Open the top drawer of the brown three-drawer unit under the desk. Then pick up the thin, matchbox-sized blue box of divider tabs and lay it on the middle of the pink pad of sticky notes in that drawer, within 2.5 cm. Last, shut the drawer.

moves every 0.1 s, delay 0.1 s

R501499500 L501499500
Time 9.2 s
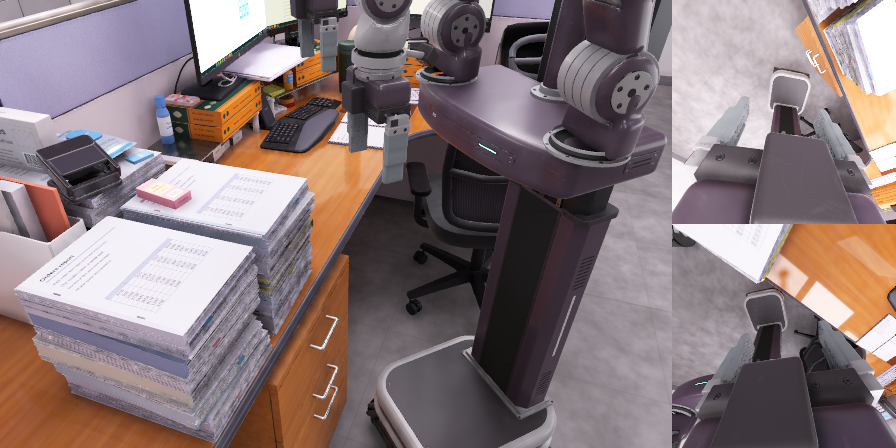C535 R492575496500600499458500591094e549482512 L515585412500600501458499591094e569488423

R501501500 L501501500
R501505500e500506500 L501506500e500506500
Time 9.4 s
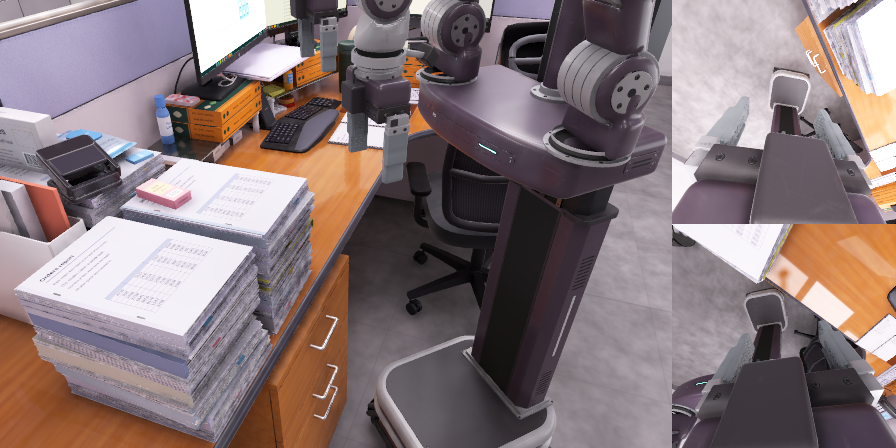C535 R492575496500600499458500591094e549482512 L515585412500600501458499591094e569488423

R501511500e501513500 L501512500e501513500
R501517500e501519500 L501517500e501519500
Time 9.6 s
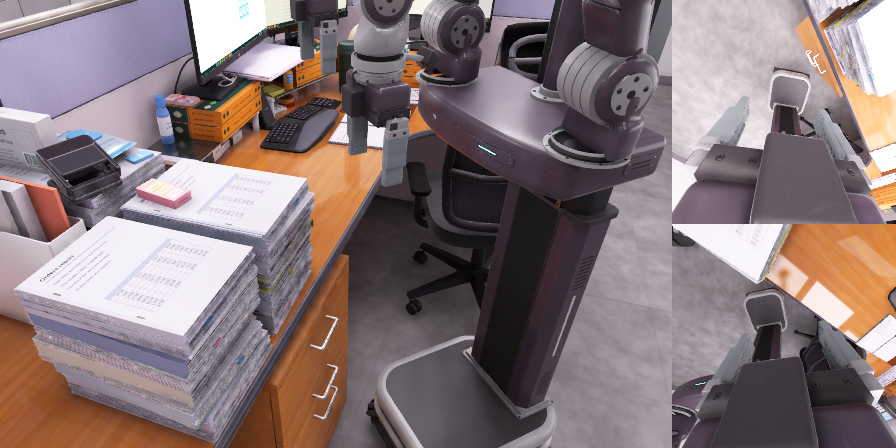C535 R492577496500600499458501591094e548483512 L515587412501600501458499591094e569489423

R501522500e500521500 L501521500e500521500
R502527500e498522499 L501526500e498523500
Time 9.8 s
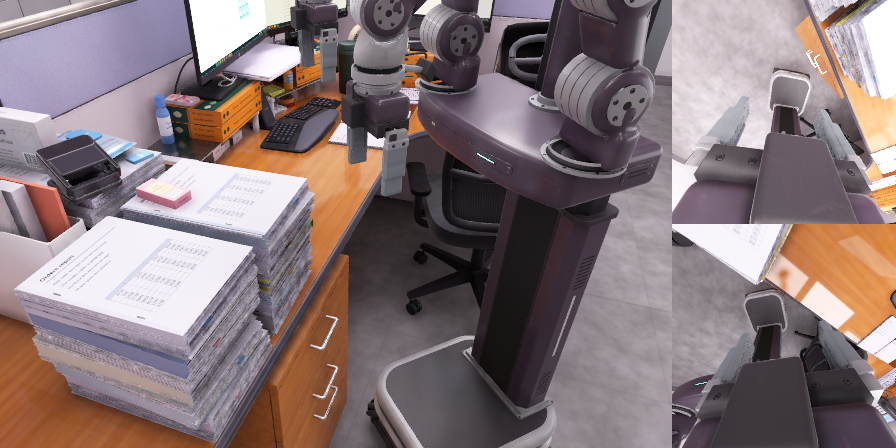C535 R492581496500600499458500591094e549487512 L515592412501600501458499591094e569493423

R501526500e498522500 L501526500e498523500
R501522500e500522500 L501523500e500522500
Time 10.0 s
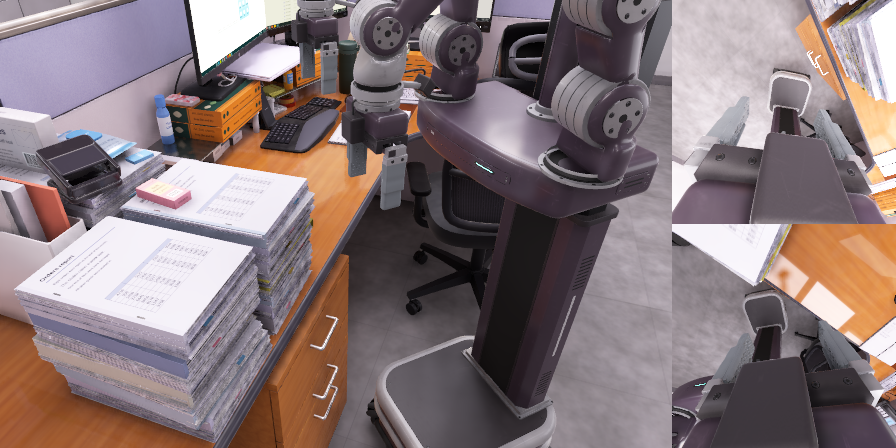C535 R492587496500600499458501591094e548492512 L514598412501600501458499591094e568498423

R501520501e501522500 L502520501e501521500
R501520501e501521500 L502520501e501521500
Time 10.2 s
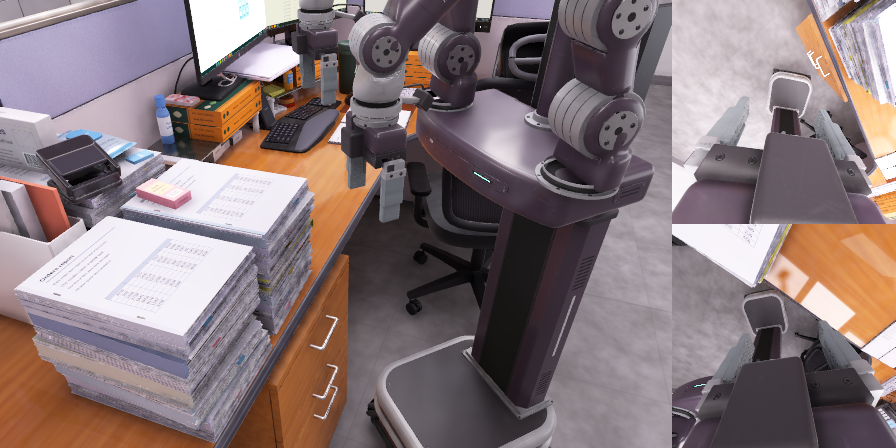C535 R492592496500600499458501591094e548496512 L514602412501600501458499591094e568503422

R501520500e500521500 L501520500e500521500
R501520500e500521500 L501521500e500521500
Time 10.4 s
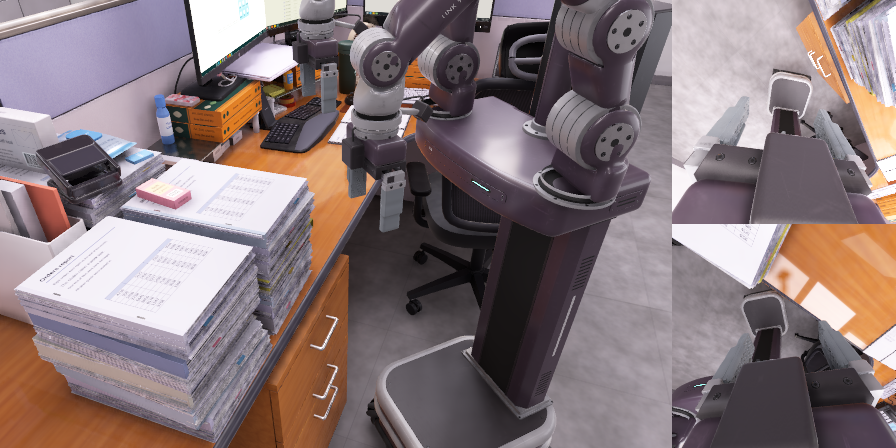C535 R492596496500600499458501591094e548501512 L515607412501600501458499591094e568507423

R501520500e501521500 L501521500e500521500
R501520500e501521500 L501520500e500521500
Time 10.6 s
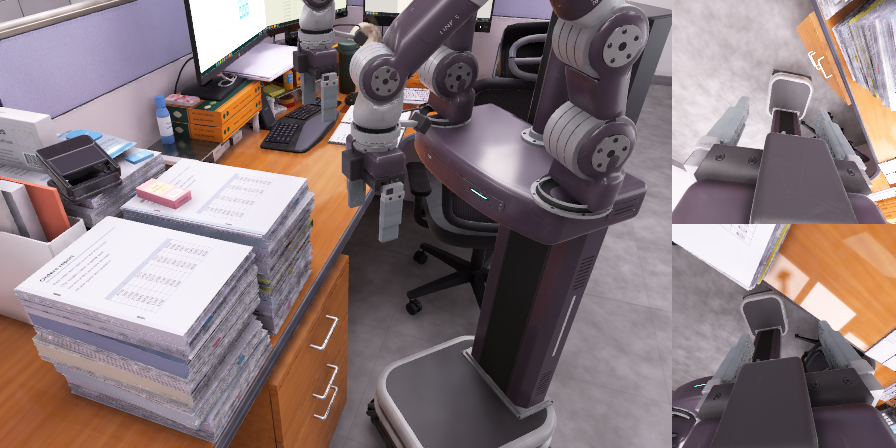C535 R492601496500600499458500591094e548506512 L515612412501600501458499591094e568512423

R501520500e501521500 L501519500e501521500
R502520500e501521500 L501520500e501521500
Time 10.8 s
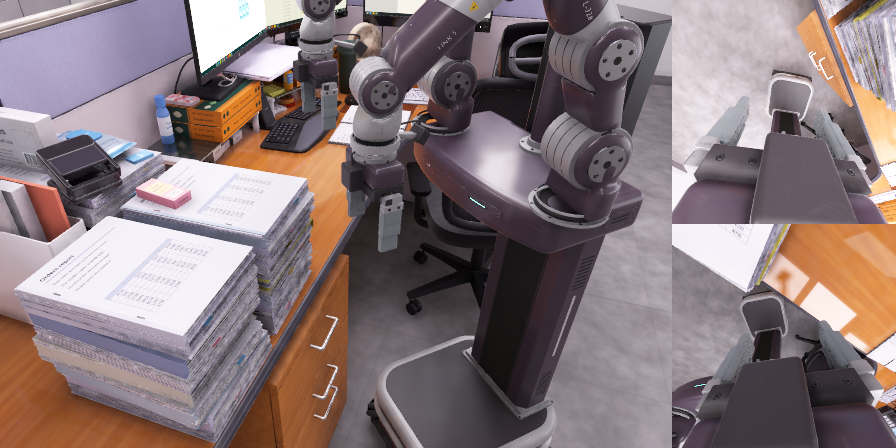C535 R492605496500600499458500591094e548510512 L515616412501600501458499591094e568516423

R502521500e500521500 L501521500e500521500
R501520500e500521500 L501520500e500521500
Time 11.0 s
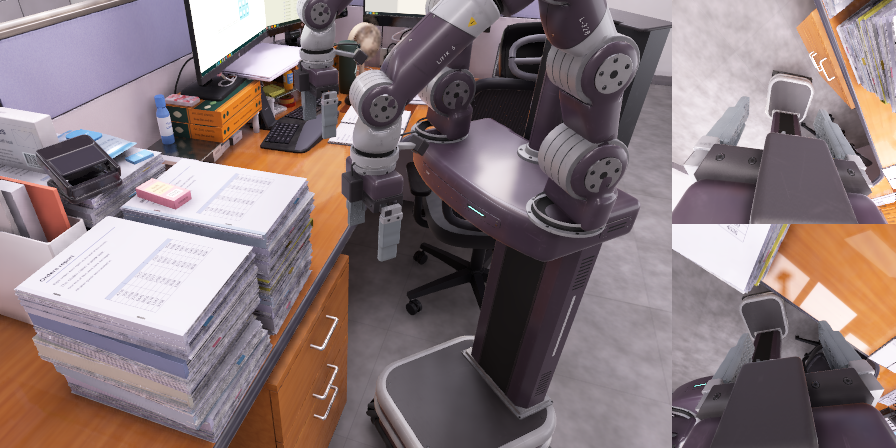C535 R492610496500600499458500591094e548515512 L515621412501600501458499591094e568521423

R501519500e501521500 L501519500e501521500
R501516500e503521501 L501516500e503520501
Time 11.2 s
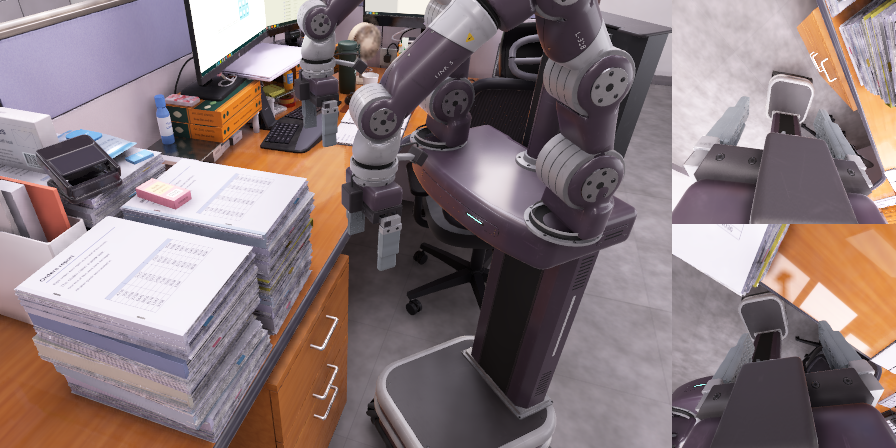C535 R492614496500600499458500591094e548519512 L515625412501600501458499591094e568525422

R501511500e503518501 L501511501e503516501
R501505501 L501505501e502508501
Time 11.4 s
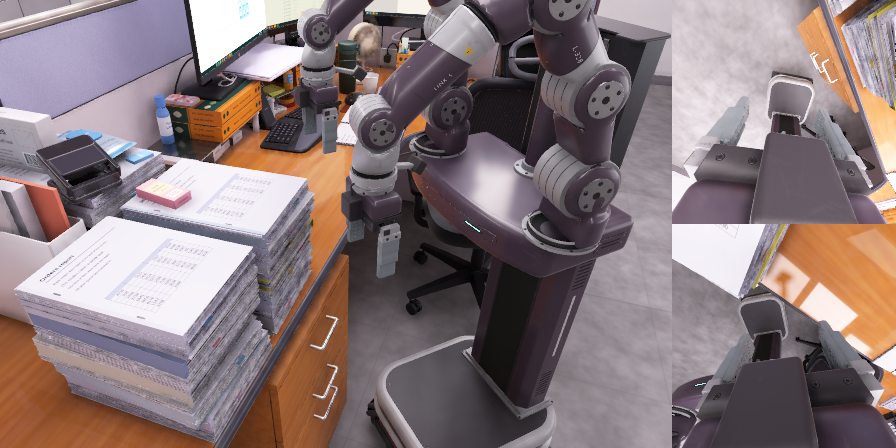C535 R492618496500600499458501591094e548524512 L515628412501600501458499591094e568530423

L501501500
R501500500
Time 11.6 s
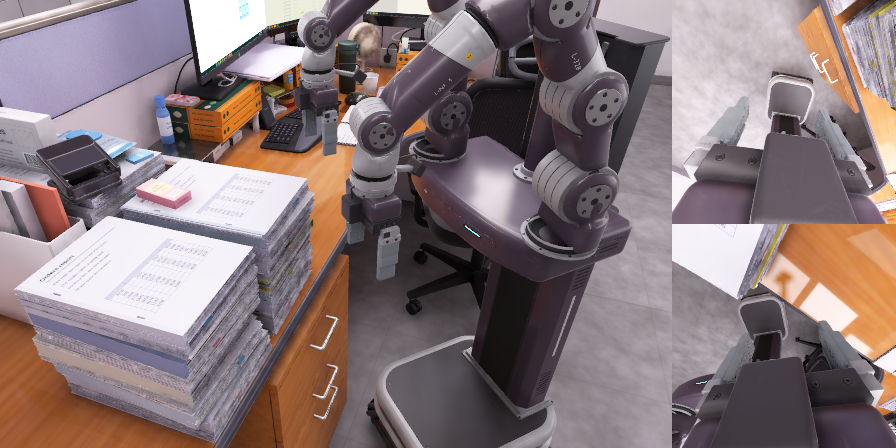C535 R492618496500600499458500591094e549526512 L515629412500600501458499591094e569532423

hold
hold
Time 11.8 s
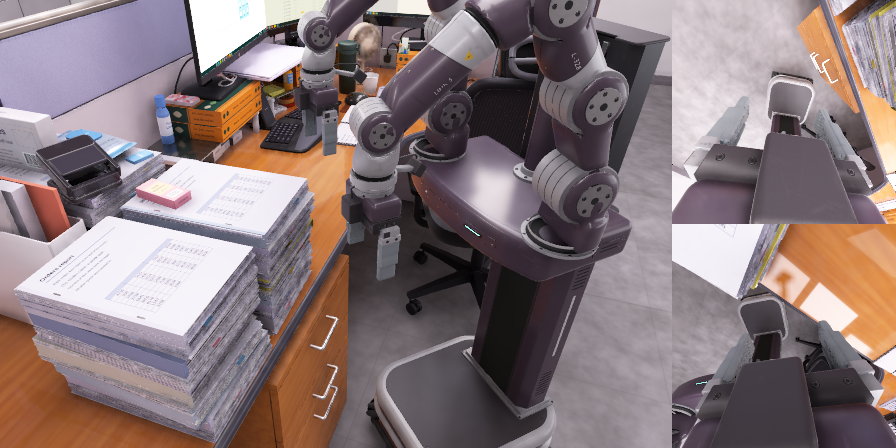C535 R492618496500600499458501591094e549526512 L515629412501600501458499591094e569532423

L501505503501499501460
L500511506502497501460
